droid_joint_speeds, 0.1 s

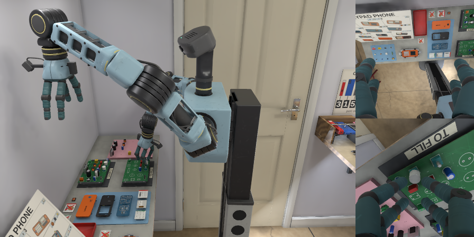R joints 87 61 -119 137 52 -74 20, 340 -208 51, 20 -8 -98, 43 90 1, 20, tips 19 -18 131, 19 18 131, -19 18 131, -19 -17 131. L joints 153 34 -130 62 -47 115 -70, 454 296 534, 0 0 -100, 0 -100 0, 112, tips 19 66 131, 19 -66 131, -19 -66 131, -19 66 131. Torso joints 776. Base. Camera 103 998 813, 4 -91 -41, -100 -5 0

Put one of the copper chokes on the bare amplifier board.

[0.17, 0.19, 0.09, 0.05, 0.23, -0.05, -0.24, 0.82, 0.000, 0.000, 0.000, 0.000, 0.000, 0.000, 0.000, 0.000, 0.000, 0.000, 0.000, 0.000, 0.00, 0.00, 0.00, 0.00, 0.00, 0.00, 0.00, 0.00, 0.000, 0.000, 0.000, 0.000, 0.000, 0.000, 0.000, 0.000, 0.000, 0.000, 0.000, 0.000, 0.000, 0.000, 0.000, 0.00]
